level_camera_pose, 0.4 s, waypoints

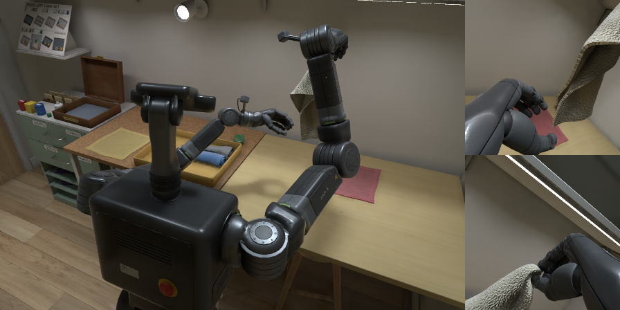R 291 280 1007, 26 78 56, 43 -62 66, 0, tips 16 39 124, 20 55 127, 4 45 123, -12 47 121, -28 49 109. L 197 556 1055, 80 42 -42, -53 20 -82, 39, tips 15 -20 125, 21 -74 126, 4 -74 125, -12 -75 122, -28 -77 110. Base. Camera 1602, 0 54 84, 100 1 0
R573570502526578556543438566000t500500500i500500500m500500500r500500500l500500500 L549639514580542458447520418039t500500500i500500500m500500500r500500500l500500500 B500500500

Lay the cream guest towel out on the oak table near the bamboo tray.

Rt501518493i500484494m501500499l500501500 L558642510582539457448517416039m500500501
